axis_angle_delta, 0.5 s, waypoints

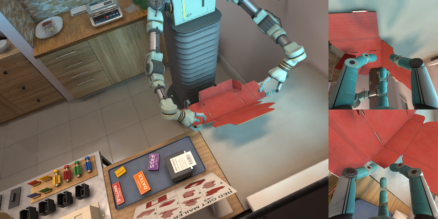R 636 -237 847, 15 66 -74, 89 24 39, 35, tips 0 -25 146, 22 13 146, -22 13 146. L 620 175 872, 10 -63 -77, 90 39 -21, 36, tips 0 26 147, 22 -13 147, -22 -13 147. Base. Camera 1121 -488 1802, -57 8 -82, 36 92 -16

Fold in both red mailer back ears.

right position: 0.7 2.7 -3.3; rotation: -0.16 0.65 -0.74 0.4; gripper: 3.5; thumb: 0.0 0.0 0.0; index: 0.0 0.0 0.0; middle: 0.0 0.0 0.0
left position: 2.8 -3.3 -5.6; rotation: -0.43 0.37 0.83 7.8; gripper: 3.6; thumb: 0.0 0.0 0.0; index: 0.0 0.0 0.0; middle: 0.0 0.0 0.0
base: 0.0 0.0 0.0
